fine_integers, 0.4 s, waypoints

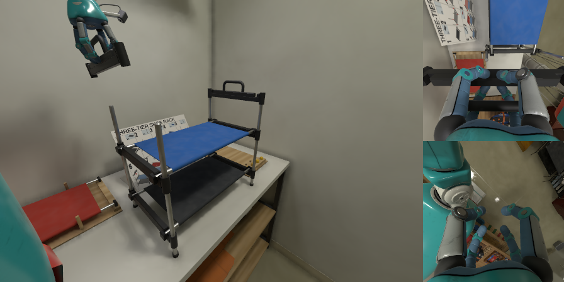R -82 -306 771, -1 -19 -98, -100 0 1, 40, tips 0 -27 123, 27 0 123, 0 27 123, -27 0 123. L 293 610 535, 7 -8 -99, 71 -70 10, 20, tips 0 16 120, 18 0 121, 0 -17 121, -17 0 120. Base. Head 43 23. Camera 142 63 497, 67 63 -39, 68 -73 0
-8220,-30570,77132,21168,-21136,1951,4019,0,-2697,12325,2663,0,12273,0,2662,12273,-2664,0,12273,29315,60957,53465,28086,11677,453,2006,0,1601,11970,1779,0,12075,0,-1745,12129,-1735,0,12046,0,0,0,7487,4010

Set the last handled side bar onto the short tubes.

-8117,-30590,77130,21167,-21136,1944,4032,0,-2697,12330,2692,0,12282,0,2692,12282,-2694,0,12282,28832,48720,48243,29180,11855,128,514,0,-1479,9276,-2515,0,7480,0,2542,7286,2499,0,7491,21,0,0,7461,4014
